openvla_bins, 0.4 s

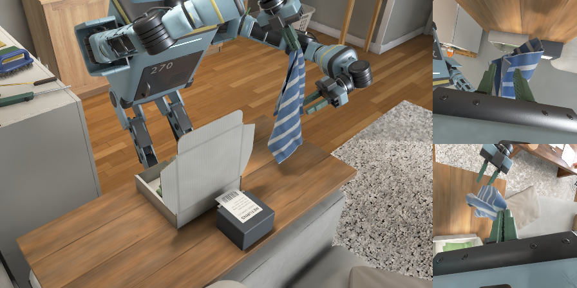R 218 -274 1076, 50 71 49, 78 -13 -61, 2. L 294 -121 1265, -85 52 -1, 37 59 -72, 32. Base. Camera 866, 3 -79 -62

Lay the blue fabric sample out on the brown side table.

128 128 128 128 128 128 0 111 135 125 128 128 129 75 128 128 128
